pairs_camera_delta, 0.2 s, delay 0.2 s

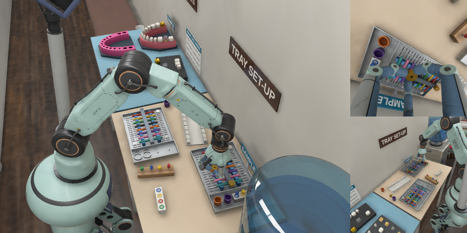R 151 207 1344, -4 68 73, -27 -71 65, 18, tips 0 -11 131, 17 9 132, -19 10 132. Base. Camera 1168, -2 -74 -67

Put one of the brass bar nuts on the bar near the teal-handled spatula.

position x=-78 y=-51 z=+46 rotation rx=+0.3 ry=-4.0 rz=-2.4 grip=-15 thumb thumb_x=+0 thumb_y=+4 thumb_z=-3 index index_x=-9 index_y=-4 index_z=-5 middle middle_x=+10 middle_y=-4 middle_z=-6 | base forward=+0 left=+0 turn_left=+0.0
